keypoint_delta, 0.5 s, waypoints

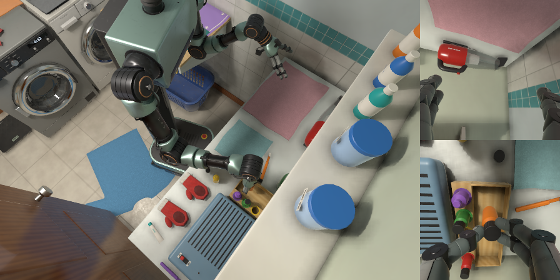R 176 1028 205, 15 99 -5, 56 -4 83, 13, tips 0 -15 144, 12 15 146, -12 16 146. L 347 886 726, 72 64 -25, 33 0 95, 126, tips 0 75 145, 12 -74 147, -12 -74 147. Base. Camera 2033, 0 93 37, 100 0 0

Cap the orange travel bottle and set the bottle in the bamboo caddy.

R568504400494500517486501490t500516493i500488496m500485494 L500500500 B500500500
